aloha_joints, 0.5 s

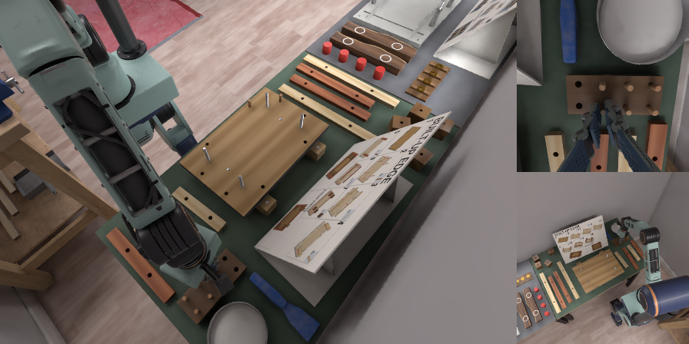R joints 9 42 1 92 -1 46 -31, 569 -74 49, 0 0 -100, 40 -92 0, 9. Torso joints 388. Base. Camera 751 -44 706, -40 29 -87, 66 75 -5
[0.152, 0.736, 0.020, 1.600, -0.012, 0.803, -0.538, 0.06, 0.388, 0.000, 0.000, 0.000]

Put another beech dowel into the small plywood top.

[0.103, 0.619, 0.023, 1.620, -0.013, 0.899, -0.485, 0.00, 0.388, 0.000, 0.000, 0.000]
